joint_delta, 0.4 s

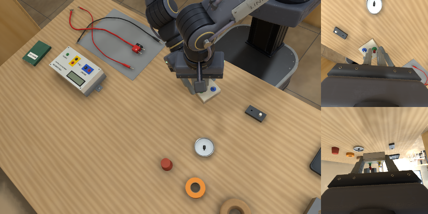R joints -2 69 39 79 -27 24 -45, 541 189 886, 13 74 -66, -99 17 0, 60. L joints 7 43 18 77 -35 68 -117, 560 205 918, 0 0 -100, 65 -76 0, 15. Torso joints 483. Camera 800 460 1519, -18 -43 -89, -73 66 -17

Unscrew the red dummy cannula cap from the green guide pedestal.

R502500502502500498498490 L525507542498472513294485
